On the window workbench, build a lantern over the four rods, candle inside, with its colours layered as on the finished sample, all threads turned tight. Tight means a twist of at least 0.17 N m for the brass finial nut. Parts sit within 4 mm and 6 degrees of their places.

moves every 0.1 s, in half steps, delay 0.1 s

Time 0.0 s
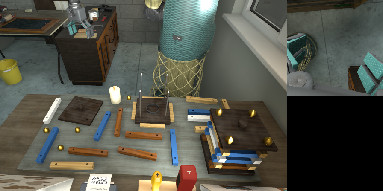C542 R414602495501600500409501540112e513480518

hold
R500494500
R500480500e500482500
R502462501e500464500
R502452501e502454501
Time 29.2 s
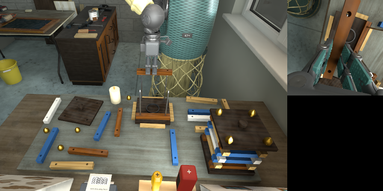C542 R510610422500600500495500400021e436492493

R502510501
R502512501
R500512500
R500508500
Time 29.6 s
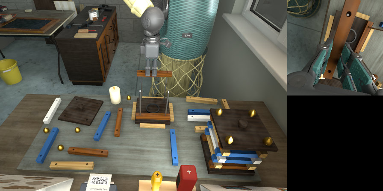C542 R510613422500600500495500400021e436492492

hold
hold
hold
hold
R500524500e500510486
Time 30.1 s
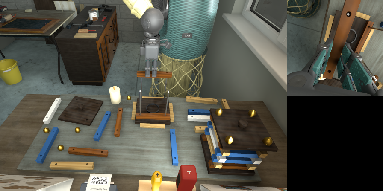C542 R510614422500600500495500400021e436492492

R500552500e503516469
R501578498e510522454
R503592499e516526444
R502600501e519530439
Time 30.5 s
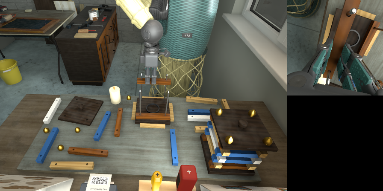C542 R510626421500600500495500400021e437496486

R501600503e520532437
R501590503e520532442
R502576501e519530451
R500556500e515524465
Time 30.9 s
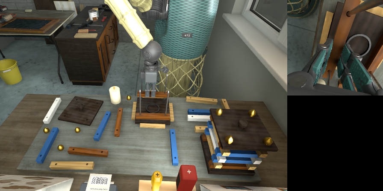C542 R510645422500600500495500400021e442503472

R500536500500500500510e509516478
R502516501500500500508e505506489
Re502502497
hold
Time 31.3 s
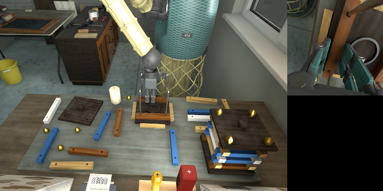C542 R510654422500600500495501400029e444506466

hold
hold
R500472500
R500442500
R500416500e478466554
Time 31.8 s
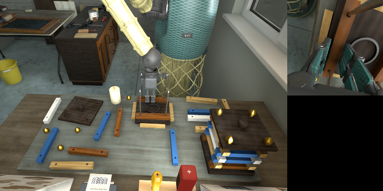C542 R510652421500600500495500400030e444505468

R502404501500500500509e473466561
R500398500e476466565
R502396501500502500500e481468564
R509396501e487468558
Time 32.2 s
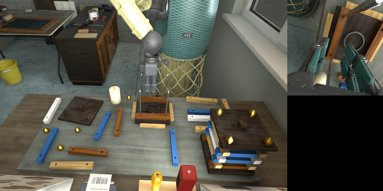C542 R510632421501600500495500400039e439498481

R519400500500502500500e499468547
R539412501502502501500e518466528
R564428503502504501500e539464506
R588460503e559466478
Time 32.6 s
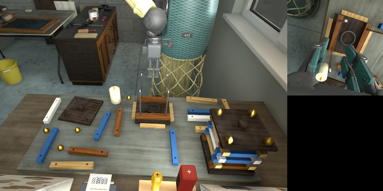C542 R514611422501600499494499400039e439490491

R601492504500502500500e573472456
R603518506500502500500e580480444
R600532506501504498500
R598536505
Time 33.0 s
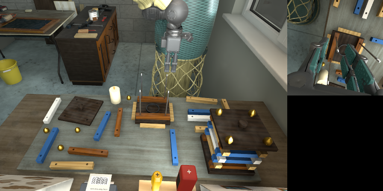C542 R534607423500600499492499400039e454484483

R598538505501502498500
R597544507500502500500e593500438
R596550506498504499500
R589558504
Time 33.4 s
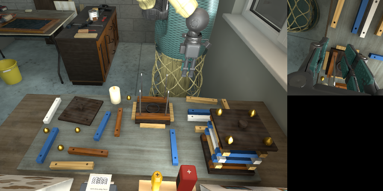C542 R555615425499600500489500401039e475482471

R581566506501502498500
R568580505501502498500
R553590502499504497500e584536444
R532592501e572538449
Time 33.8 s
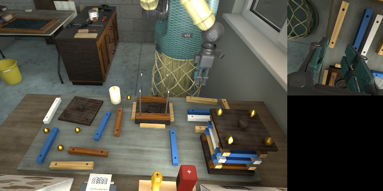C542 R571627426499600500488500401039e496485459

R516588501498502499500e563536457
R506574501
R501554503
R499526502
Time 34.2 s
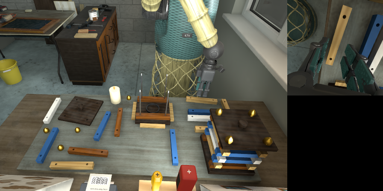C542 R577646426500600500486500401039e510493449

R499508502
hold
R500500500
R500502500
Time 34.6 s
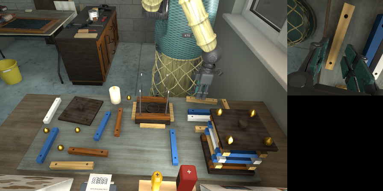C542 R577651426500600500486500401039e513495448

R498518499
R498536499
R501540498
R501530498
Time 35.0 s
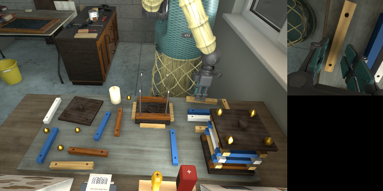C542 R577655426500600500486500401039e515497446

R500516500500500500500
hold
hold
R500498500500500500462
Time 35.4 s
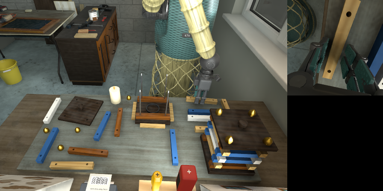C542 R577659426500600500486500401039e518499445

hold
hold
hold
hold
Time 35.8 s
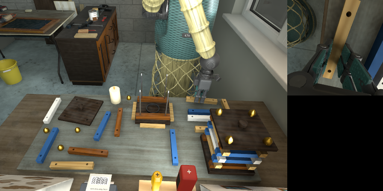C542 R577659426500600500486500401021e518499445

hold
R500470500
R500440500500502500500e456470525
R497418501500516500500e451458537
R496408500500528500500e456450548
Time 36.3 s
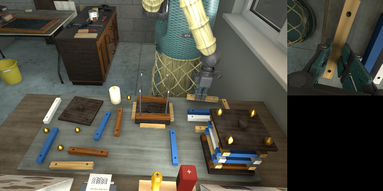C542 R577653426500600500485500401021e514495447

R489406498502534501500e454448554
R481408497502538501500e450450556
R467412493500538500500e447454559
R454418490500538500500e444456559
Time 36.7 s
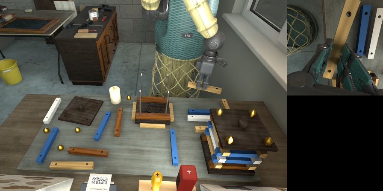C542 R574633425500600500462500408021e504484459

R441428489501538498500e441462560
R431438485502536501500e442468558
R422448484502536501500e445476553
R416456483502538501500e448478552
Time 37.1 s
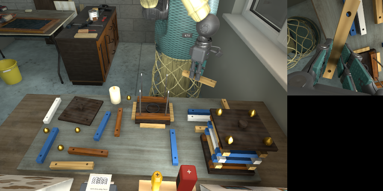C542 R562617423501600500437500422021e491476472

R414464484499538502500e452482550
R412468482499536502500e456486548
R410470481499536502500e460486546
R410470481501538503500e463488543
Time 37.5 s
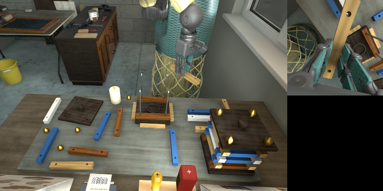C542 R543609419501600500418501443021e479472483

R412472482501538503500
R412472482500536500500
R410474481500536500500
R407480482501538503500
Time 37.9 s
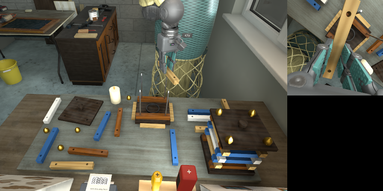C542 R526603416501600500407501465021e470470492

R412498482501538503500e484498518
R422516484499534502500e485504505
R451534488499528502500e503506488
R480542494501522503500e518504476
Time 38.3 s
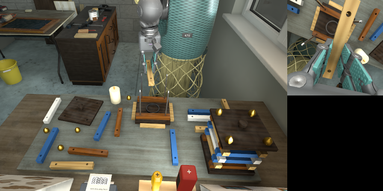C542 R507601412501600500400501492021e465470497

R498530499e519500481
Re509498494
hold
R500498500498500499500
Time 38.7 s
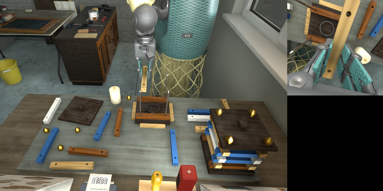C542 R503608411500600501400500505021e468471494

hold
R503500499
hold
hold
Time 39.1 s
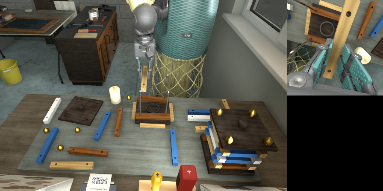C542 R503608411501600500400501505021e467471494

R497500501
R494502501
R492502502
R490502501
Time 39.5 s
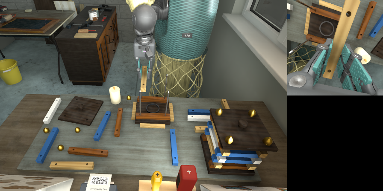C542 R502608411501600500400501505021e467471494

R488502500
R490504501
R490504501
R492504502
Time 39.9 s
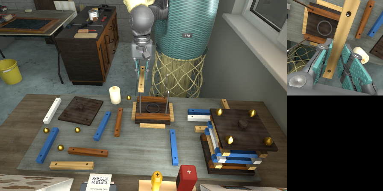C542 R500609411501600500400501505021e466471494

R497506501
R502510501
R503510499
R502510501
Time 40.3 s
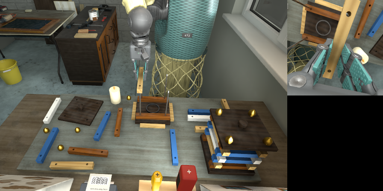C542 R499610411501600500400501505021e465472493

R500512500
R500512500
R500508500
R502504501
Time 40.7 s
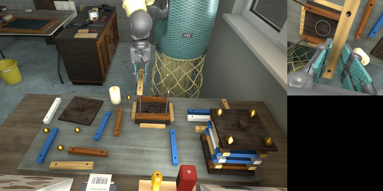C542 R499613411501600500400501505021e466472492

hold
hold
hold
R500522500
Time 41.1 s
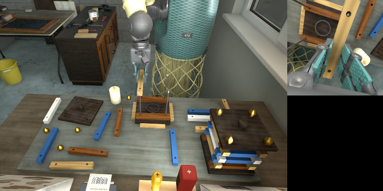C542 R499613411501600500400501505021e466472491

R500546500e499518468
R501568498
R500582500
R502588501
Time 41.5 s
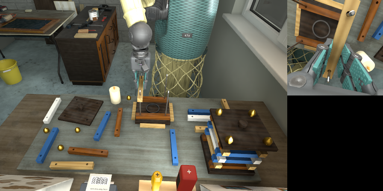C542 R499622411501600500400501505021e467476485

R502586501
R500576500
R500564500e510532454
R502546501e505526465
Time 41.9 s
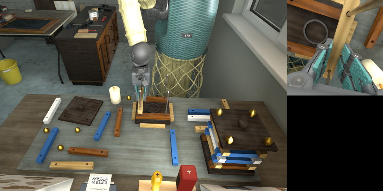C542 R499641411501600500400501505021e472483471

R502530501500500500510e507516478
R502514501500500500508e505506489
Re502502497
hold
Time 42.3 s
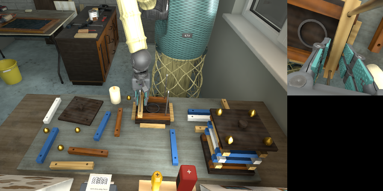C542 R499648411501600500400501505029e473487466

hold
hold
R500470500
R500438500500500500509
R500410500
